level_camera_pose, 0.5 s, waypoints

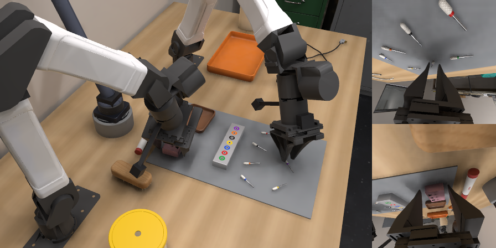R -35 605 565, 16 89 43, -93 0 36, 62. L 233 604 542, 16 86 -49, 95 0 30, 20. Camera 625, 0 68 73, 100 0 0
R491651391516589543407500536062 L558651386516586451595500530020

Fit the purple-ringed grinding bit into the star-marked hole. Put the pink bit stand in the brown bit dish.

R492652392516589543407500536062 L558652386
